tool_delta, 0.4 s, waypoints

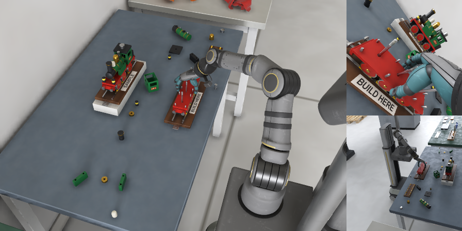R 47 985 1044, 0 100 6, -95 -1 30, 59, tips 13 3 105, 20 75 106, 5 75 105. Base. Camera 1061, -1 74 68, 100 1 0

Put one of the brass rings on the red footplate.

R500501494500500500506t500497500i500503500m500503500 B500500500
